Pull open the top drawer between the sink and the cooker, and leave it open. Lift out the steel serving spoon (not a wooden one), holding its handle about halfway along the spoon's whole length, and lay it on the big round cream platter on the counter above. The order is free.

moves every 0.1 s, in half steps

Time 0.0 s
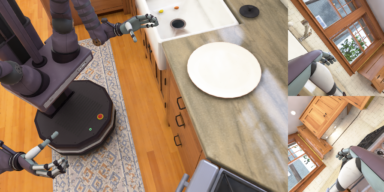C557 R411690324587488548543470415114t515476637i521609641m504609641r487610636l472611618e315648375 L485694465564483425429526434114t515524637i521391641m504391641r487390636l472389618e397633503

R499498503 L499500503
hold
Ri501500500r500488501l500497502
Ri502500500m501500500r501451491l498472508
Rm502500500r502429464l501433494
Ri502500500m502500500r504440438l505424460
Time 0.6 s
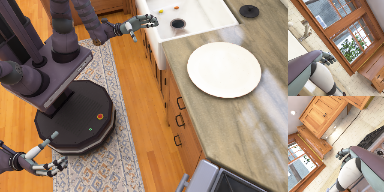C557 R411690324587488548543471415114t515475637i523609641m505609641r489561626l470578626e315648375 L485694465564483425429526434114t515524637i521391641m504391641r487390636l472389618e397633503

Rr503471450l507453439
Rr502493476l504487453
Rr500499492l502502483
Rt500501500i500499500m500499500r500500494l501502494
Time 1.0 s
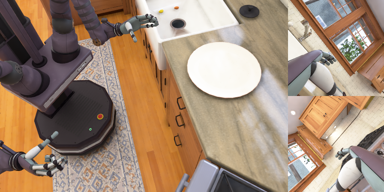C557 R411690324587488548543471415114t515475637i524609641m506609641r491531576l477531566e315648375 L485694465564483425429526434114t515524637i521391641m504391641r487390636l472389618e397633503

R504502507497500499500t500511502i500488500m500488500
R512508514495500498500t500513502
R531522529487500498500t500515502i500489500m500488500
R551538545480498497500i500489500m500488500
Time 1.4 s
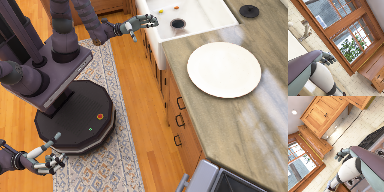C557 R413691326587489548543468416095t515487639i524597641m506597641r492532571l478532562e316649374 L485694465564483425429526434114t515524637i521391641m504391641r487390636l472389618e397633503

R572552559474498494500i500488500m500488500
R585560570468498492500i500488500m500488500
R592566578466498491500t500504498i500488500m500488500
R595568579464500492500t500510499i500488500m500488500
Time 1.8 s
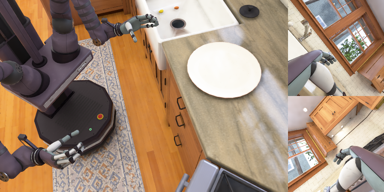C557 R425701335586494551543454422074t515493640i524582641m506582641r492532571l478532562e322655368 L485694465564483425429526434114t515524637i521391641m504391641r487390636l472389618e397633503

R596570582464498492500t500511500i500488500m500488500
R596570582464498492500t500511500i500488500m500488500
R595570580464498492500t500510500i500488500m500488500
R595570580464498492500t500509500i500494500m500495500
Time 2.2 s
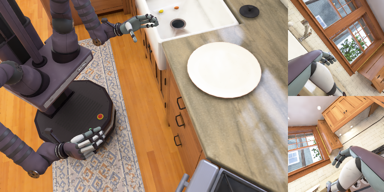C557 R441712347585501552541438434044t515508640i524567641m506567641r492532571l478532562e333664361 L485694465564483425429526434114t515524637i521391641m504391641r487390636l472389618e397632503

R595570580464500492500t500508500i500496500m500496500
R596570582462500493500t500508500
R596570582462500493500t500509500
R595570580462498493500t500503499i499497499m500497499r500501499
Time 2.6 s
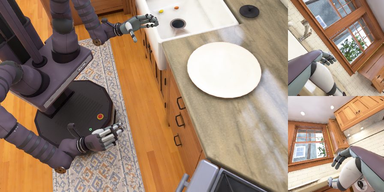C557 R457724359585509552539424448030t515518640i524563641m506563641r492532571l478532562e346674357 L485694465564483425429526434114t515524637i521391641m504391641r487390636l472389618e397632503

R595570580464498492500t500509498i499494498m500494498r500501497l500500497
R594570581464498492500t500502500i500501500m501500500r499500500l500499500
R595570583464500492500i501502501m500502501r500500501l500500501
R594570581464500492500
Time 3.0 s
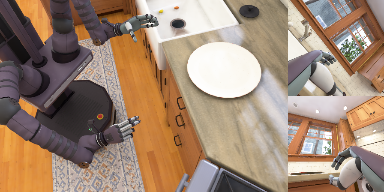C557 R473736371585516550537414465024t515523639i524562640m506561640r491532570l478531562e360685358 L485694465564483425429526434114t515524637i521391641m504391641r487390636l472389618e397632503

R595570580464500492500i500501500
R595570580464498492500
R595570583464498492500
R594572581462498493500
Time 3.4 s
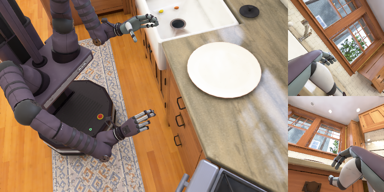C557 R489748383585522547534407484025t515522640i524562640m506562641r491533570l478532563e374696363 L485694465564483425429526434114t515524637i521391641m504391641r487390636l472389618e397632503

R590568579465500494500
R585564574467500493500
R573552563472500495500
R553540549479500495500
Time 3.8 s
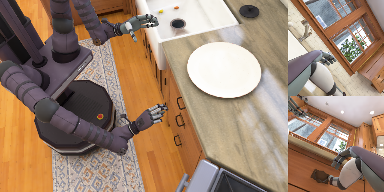C557 R503758393586528544531405500025t515522640i524563640m506562641r491533570l478532563e386708371 L485694465564483425429526434114t515524637i521391641m504391641r487390636l472389618e397632503

R531524529487502498500
hold
R505502504
R501498502498500501500
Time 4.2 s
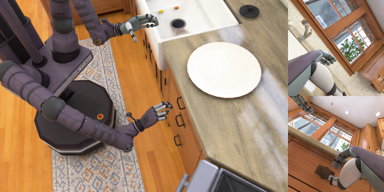C557 R508762398586530541530405507025t515522640i524563640m506562641r491533570l478532563e389711374 L485694465564483425429526434114t515524637i521391641m504391641r487390636l472389618e397632503

hold
hold
hold
Li499500500m500510500r500503500
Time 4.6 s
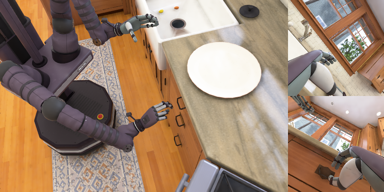C557 R509762398586531541530405507025t515522640i524563640m506562641r491533570l478532563e389711375 L485694465564483425429526434114t515524637i521391641m504391641r487390636l472389618e397632503

Li497500500m500538492r500523498l499513506
Li495500500m501562468r502563479l500550505
Li495500500m502560445r503571450l503577478
Lm502534455r503550443l506564443
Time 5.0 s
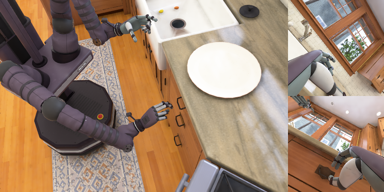C557 R509762398586531541530405507025t515522640i524563640m506562641r491533570l478532563e389711375 L485694465564483425429526434084t515525637i516391641m505460598r490462601l474457612e397632503

Lr502517461l505528442
Lm501502491l502500468
Lm500501494r501500492l501497491
R498500501 Lr500499494l501499497
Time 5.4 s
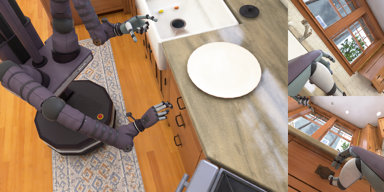C557 R509762398586530541530405507025t515522640i524563640m506562641r491533570l478532563e389711375 L485694465564483425429526434082t515525637i515391641m506465581r491468573l477468565e397632503

R505504504
R513510511
R527518522
R538524532500498500500
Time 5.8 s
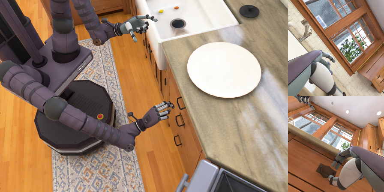C557 R511764400586531541530405507025t515522640i524563640m506562641r491533570l478532563e390713376 L485694465564483425429526434082t515525637i515391641m506465580r491468570l478468563e397632503

R543524534
R540522533
R537518526
R533514523
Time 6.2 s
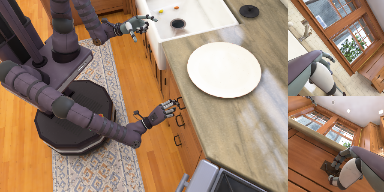C557 R518768404585531542530405508025t515522640i524563640m506562641r491533570l478532563e394721382 L485694465564483425429526434082t515525637i515391641m506465580r491468570l478468563e397632503

R528510519
R524508515
hold
hold
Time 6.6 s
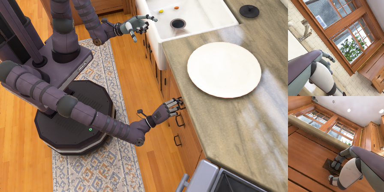C557 R522769407585531542530405508025t515522640i524563640m506562641r491533570l478532563e396725386 L485694465564483425429526434082t515525637i515391641m506465580r491468570l478468563e397632503

hold
Rt500505500i500495500m500495500
hold
Rt500505500i500495500m500494500
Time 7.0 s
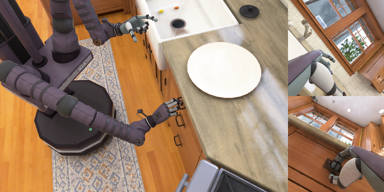C557 R522769407585531542530405507017t515526640i524558641m506558641r491533570l478532563e397726386 L485694465564483425429526434082t515525637i515391641m506465580r491468570l478468563e397632503

Rt500504500i500495500m500495500
Rt500504500i500495500m500495500
Rt500504500i500495500m500494500
Rt499504500i500499500m500494500
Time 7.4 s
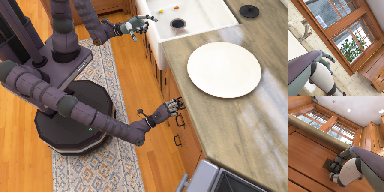C557 R522769406586530542530405507007t516531640i524554641m506551641r491533570l478532563e397726386 L485694465564483425429526434082t515525637i515391641m506465580r491468570l478468563e397632503

R498500501t499504500m500494500
Rt500505500m500499499
Rt500505500
R496500500t500505500 L499498494500502500500t500494502i500507500
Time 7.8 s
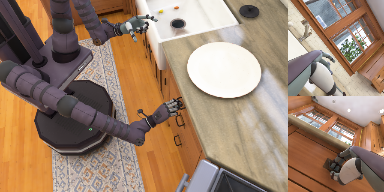C557 R522769407585531542530405507001t515536640i524555641m506550641r491533570l478532563e397726386 L485694465564483425429526434082t515525637i515391641m506465580r491468570l478468563e397632503

R489498497t501506498i499495498m500494498r500500499l500500499 L505502475500510504500t500489502i500512500
R477498494t502514494i498490496m500489495r500500496l500500497 L512506450499518510500t500490502i500512500
R457498487t503523490i497485494m499484492e487466471 L516512428499526514500t500487500i500512500
R433498481t503526488i497485493m499484491r500500496l500500497 L518514415500530516500t500487500i500512500
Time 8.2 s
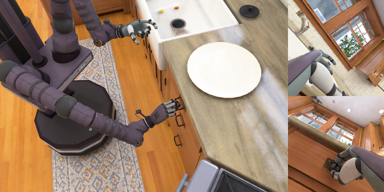C557 R519770406586531542531405507000t516540638i523550640m506545639r491533567l478532560e396724384 L487695457557485419422522441059t515509640i515407641m506465580r491468570l478468563e397633503

R409496474r500501496l500500497 L517518405501534520500t500489499i500512497
R388494469t501524489i497488494m498487493 L515520401504536520500t500490493i500512490e507504476
R373494466t500524489i497488495r500501497l500501497 L512524396506536524500t500489485i500514483e506504474
R366492463r500501497l500501497 L508528393509538525500t500490485i500512486e507506471
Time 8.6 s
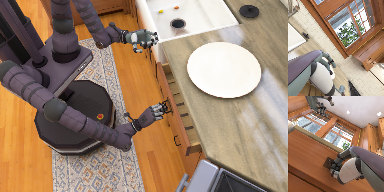C557 R502770402586531541531405507000t518542638i523548639m508542639r491534562l478533557e389714375 L488699440541492409410513458034t515494629i515425627m506465580r491468570l478468563e398634499

R364494462t500525489r500501497l500501497 L505532391512536527500t500490489i500511492
R364494462i497488495r500501497l500501497 L502536390515536528500t500487495i500510498
R364494462i497488494m497488493r499501497 L499540392518534529500i500505500
R362494463i497487494r499501498l499501498 L495546394522534529500t500496499i501505500
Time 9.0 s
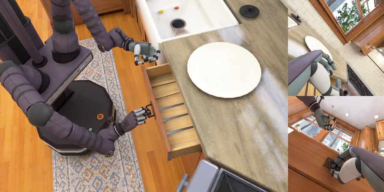C557 R481770397586531541531405508000t517543638i523548640m505539637r491535558l478534553e379705365 L488706422522505403403502478015t515480622i515435623m506465580r491468570l478468563e399635495

R361494461r499502498l499501499 L492550397525532530500e508510468
R363492460501498497500t503524489r500501499l499502499 L490552405530528530500t500501500e507510467
R363492460m501493496 L488554411533524528500t500499500e505512463
R364492462 L489556417535522527500t500498500e508512464
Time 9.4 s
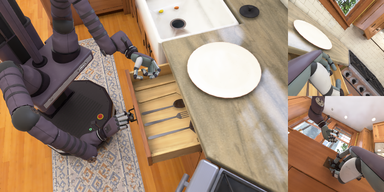C557 R460770391586531541531405507000t516544638i525548640m504536636r491536557l477536552e368699358 L485715406505522403401489492014t515481621i516438623m506465580r491468570l478468563e401636490

R364492462 L489560424538518525500t500499500i500501500
R366492461e440468473 L492560434540514524500t500497500i500504499m500500498r500500499l500500499
R371492463e445472477 L495558444541510521500t500499500i499500500m500500499r500501500l499500500
R382492466 L497556452543508517500t500497500i500503499r500500499l500500499
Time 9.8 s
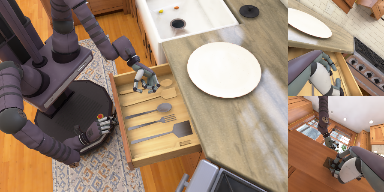C557 R439770386586531541530405508000t516543638i525548640m505536636r491536557l477536552e359695354 L483726396493543410403477497011t515478621i516439622m506465579r491468570l478468562e402639484

R398492471 L502552461544504515500t501499500i500499500m500500501r500500501l500500501
R414492476 L504550466544500510500t500499500
R431492481t502524489 L511544474544496506500
R443492483t502523489 L514540479544494501500
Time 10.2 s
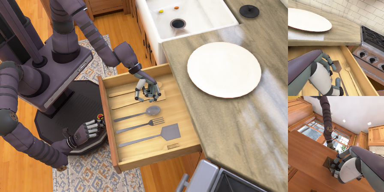C557 R427770383586531542530405507000t516543638i525548640m505536636r491536557l477536552e352693352 L483734391490560421404474492010t516477621i516439622m506465580r491468571l478468563e401642477

R457492487t501512494i497494496m501501498r500498503l501498503 L519532485542492498500l500500499
R466492491t499492500i499506499m501516503r500498506l500498505 L521526489540490494500
R474492494t499479502i500511500m501521504r501495509l501497509 L528518494538486491500
R477494494t498477502i501512501m501518503r501497509l500499506 L529512496536486487500
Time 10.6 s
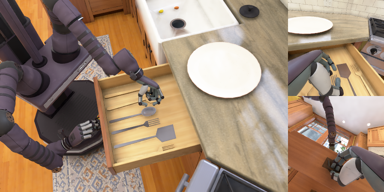C557 R420769382586530542530405507008t516531639i524556639m506552639r491532565l478533559e349692351 L488741389496579438404480481010t516477621i516439622m506465580r491468571l478468562e397647465

R479498495i500509502m501515503r500499507l500499505 L532504496533484485500
R479500495t500495500l500499503 L532498496530484484500
R472498490l500499502 L532492496528484480500
R462498484m500502500e469500489 L530486497525484480500
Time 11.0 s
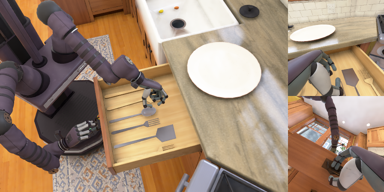C557 R416769380586530542530405507026t515521639i524562641m507562641r491532570l478532563e347691350 L494741389509588452405494470010t516477621i516439622m506465580r491468571l478468562e391654454

R452498478e450500484 L529482498523484479500
R446500475e439502480 L528478496520484478500e472544452
R451500476e443502483 L525476496515486478500e475544457
R461498482e455502488 L523476497514488479500
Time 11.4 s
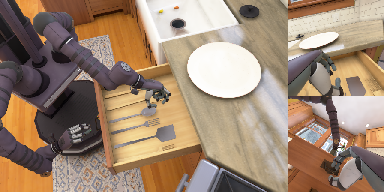C557 R408769376586530542530405507026t515521639i524562641m507562640r491532570l478532563e339691348 L499738389523590463408508462010t516477621i516439622m506465580r491468571l478468562e385661446

R479498491 L515482499
hold
hold
hold
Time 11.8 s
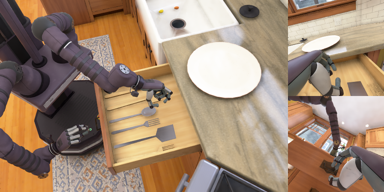C557 R407769376586530542530405507026t515521639i524562641m507562640r491532570l478532563e335691347 L501736388528590466409514460010t516477621i516439622m506465580r491468571l478468562e383664443

L499498503
hold
R499498503 L500498504
R498498505 L499498507
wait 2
R499498503
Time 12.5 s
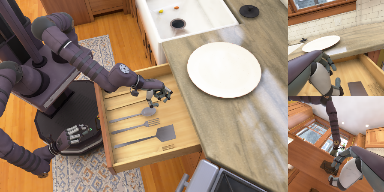C557 R406769376586530542530405507026t515521639i524562641m507562640r491532570l478532563e335691347 L501736389528590466409514461010t516477621i516439622m506465580r491468571l478468562e383664443

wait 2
L493502504499492498500
L484504504499482498500
L472506506496470497500
L462508509496460497500
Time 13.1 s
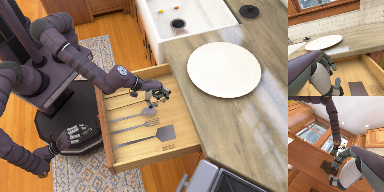C557 R406769376586530542530405507026t515521639i524562641m507562640r491532570l478532563e335691347 L499737389531589468413514454010t516477621i516439622m506465580r491468571l478468562e381666441

L457510509495454496500
L456512510495452496500
L456512510495450496500
L457512512496450497500
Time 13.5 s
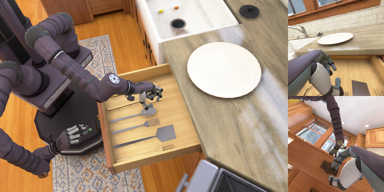C557 R406769376586530542530405507026t515521639i524562641m507562640r491532570l478532563e335691347 L493739391541588475427514433010t516477621i516439622m506465580r491468571l478468562e374672437

L456512510496452497500
L456512508496452497500
L456512508496452497500
L457512509496452497500
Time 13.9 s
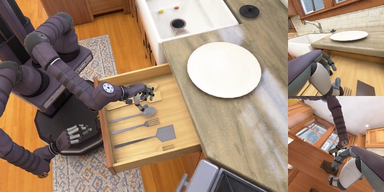C557 R406769376586530542530405507026t515521639i524562641m507562640r491532570l478532563e335691347 L486740393548586484448513415010t516477621i516439622m506465580r491468571l478468562e372677434

L458512511496452497500
L457512509496452497500
L457512509496450497500
L459514508496450497500
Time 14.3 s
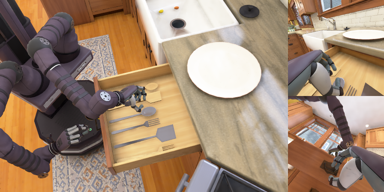C557 R406769376586530542530405507026t515521639i524562641m507562640r491532570l478532563e335691347 L481742395552585494470512406010t516477621i516439622m506465580r491468571l478468562e374682432

L460518510496450497500
L460520510496452497500
L460528510496452497500
L461536507495452498500
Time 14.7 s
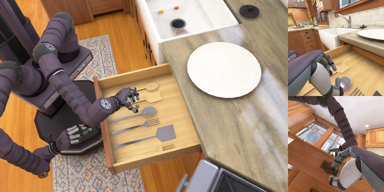C557 R406769376586530542530405507026t515521639i524562641m507562640r491532570l478532563e335691347 L474745397553584507497510401010t516477621i516439622m506465580r491468571l478468562e378688430

L464552508495456498500
L470566507496462497500
L477580508497472499500
L487586505
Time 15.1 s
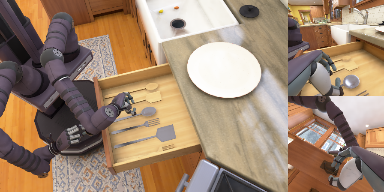C557 R406769376586530542530405507026t515521639i524562641m507562640r491532570l478532563e335691347 L468755398551584518522508403010t516477621i516439622m506465580r491468571l478468562e383696428

L494588506e508560489
L497588504e503564489
L499574503e500560491
L499556503e503546494
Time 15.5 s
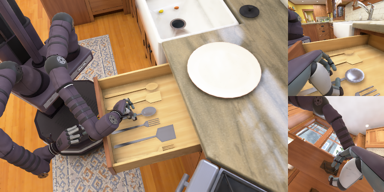C557 R406769376586530542530405507026t515521639i524562641m507562640r491532570l478532563e335691347 L467769399550584520525507404010t516477621i516439622m506465580r491468571l478468562e384705426

L499532503e503528496
L499516503
hold
hold
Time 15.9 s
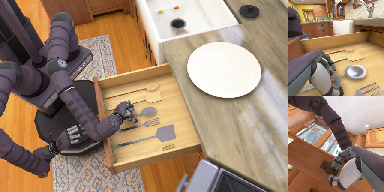C557 R406769376586530542530405507026t515521639i524562641m507562640r491532570l478532563e335691347 L467773399550584519525507403010t516477621i516439622m506465580r491468571l478468562e383709426

hold
hold
L500508504
L499516507
L499524507500502500500
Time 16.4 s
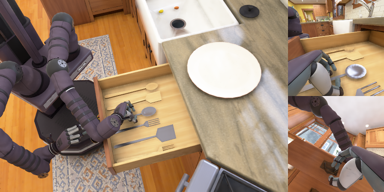C557 R406769376586530542530405507026t515521639i524562641m507562640r491532570l478532563e335691347 L467775399550584519525507403010t516477621i516439622m506465580r491468571l478468562e383709426

L499526507
hold
L498522508
hold
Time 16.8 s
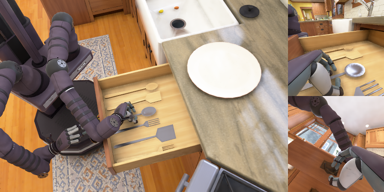C557 R406769376586530542530405507026t515521639i524562641m507562640r491532570l478532563e335691347 L468775398552584517524505403010t516477621i516439622m506465580r491468571l478468562e383709426

hold
hold
Lt501495500i500505500
hold
hold
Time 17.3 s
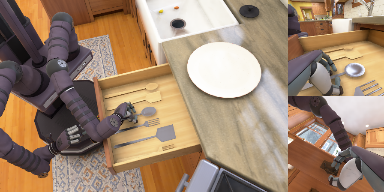C557 R406769376586530542530405507026t515521639i524562641m507562640r491532570l478532563e335691347 L468775398552584517524505403005t516474622i516442623m506466579r491468571l478468562e383710426

Li500505500
Li501505500
Lt500499500i501505500
Lt500498500i501506500
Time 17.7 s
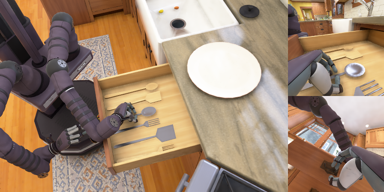C557 R406769376586530542530405507026t515521639i524562641m507562640r491532570l478532563e335691347 L468775398552584517524505403001t516472621i517446623m506466579r491468571l478468562e383710426

Lt500497500i500505500
Lt500497500i500505500
Lt500497500i500505499
Lt501497500
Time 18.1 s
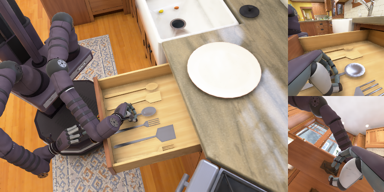C557 R406769376586530542530405507026t515521639i524562641m507562640r491532570l478532563e335691347 L468775398552584517524505403000t517468622i517451624m506466579r491468571l478468562e383710426

Lt501497500
Lt500497500i500502500
Lt500496500i501502500
Lm499499501
Lt500499500i501501499
